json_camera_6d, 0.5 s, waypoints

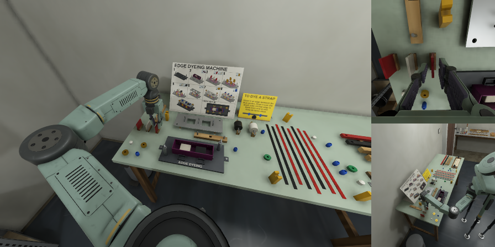R -157 -1 710, 0 72 69, 97 17 -17, 26. Base. Camera 551, 0 -72 -70
{"arm": {"position": [-0.157, -0.001, 0.710], "rotation": [0.235, -0.674, 0.701, 0.972, 0.166, -0.167], "gripper": 0.026}, "base": [0.000, 0.000, 0.000]}

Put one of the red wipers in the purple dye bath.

{"arm": {"position": [-0.157, -0.001, 0.710], "rotation": [0.236, -0.677, 0.697, 0.972, 0.168, -0.166], "gripper": 0.000}, "base": [0.000, 0.000, 0.000]}
